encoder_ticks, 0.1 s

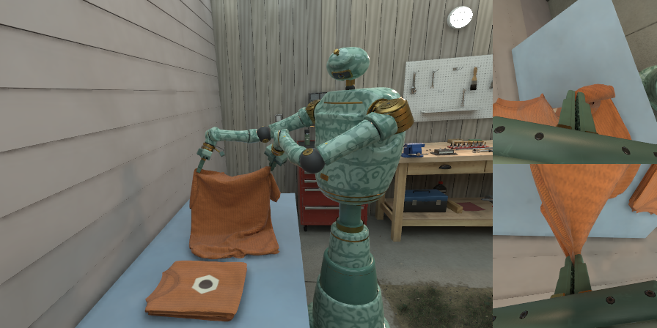R joints 60 37 -36 53 77 -81 -154, 654 -420 348, 50 7 -86, 2 100 9, 2. L joints 62 -12 -83 91 76 -81 -28, 295 -253 349, 7 -56 -82, -49 70 -52, 3. Torso joints 535. Base. Camera 777 962 723, -27 -93 -25, -95 29 -7
2733,2468,1634,2647,2926,1121,297,2,2759,1916,1103,3079,2913,1126,1726,3,535,0,0,2048

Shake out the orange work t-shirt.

2764,2448,1592,2630,2874,1079,309,0,2757,1913,1100,3080,2909,1125,1731,0,535,0,0,2048
